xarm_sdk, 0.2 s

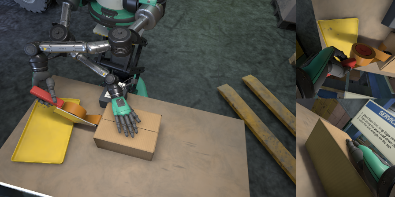R 528 273 70, 35 24 -91, 65 63 42, 30, tips 54 104 74, 27 144 97, 5 154 102, -18 145 97, -40 123 85. L 595 -31 188, 64 67 -38, 5 46 89, 15, tips 17 -31 124, 22 -62 126, 5 -61 124, -12 -52 120, -27 -57 109. Base. Camera 888 433 875, -55 -12 -83, -33 94 8
right.set_servo_cartesian([528.0, 272.8, 69.9, 155.1, 3.5, 132.6])
right.set_gripper_position(262)
right.move_thumb(54.3, 104.1, 73.9)
right.move_index(26.7, 143.6, 96.7)
right.move_middle(5.1, 153.7, 102.1)
right.move_ring(-17.5, 144.7, 96.9)
right.move_little(-40.2, 122.5, 85.4)
left.set_servo_cartesian([595.3, -31.4, 188.4, 113.2, 14.8, 142.8])
left.set_gripper_position(137)
left.move_thumb(16.5, -31.0, 124.4)
left.move_index(21.8, -62.3, 125.6)
left.move_middle(5.3, -60.6, 124.5)
left.move_ring(-12.3, -52.4, 120.2)
left.move_little(-26.9, -56.7, 108.6)
base.move(0.0, 0.0, 0.0)

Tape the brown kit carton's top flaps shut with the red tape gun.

right.set_servo_cartesian([529.3, 269.6, 63.2, 156.6, 3.9, 132.8])
right.set_gripper_position(221)
right.move_thumb(53.0, 103.8, 75.3)
right.move_index(28.3, 137.5, 102.3)
right.move_middle(6.0, 151.5, 104.1)
right.move_ring(-17.6, 144.5, 97.6)
right.move_little(-40.3, 122.5, 85.4)
left.set_servo_cartesian([595.3, -27.2, 187.8, 110.6, 9.9, 141.5])
left.set_gripper_position(2)
left.move_thumb(13.0, -69.0, 105.4)
left.move_index(19.7, -37.4, 114.6)
left.move_middle(5.2, -49.4, 119.5)
left.move_ring(-12.1, -51.2, 119.6)
left.move_little(-26.5, -56.0, 108.3)
base.move(0.0, -0.1, 0.0)
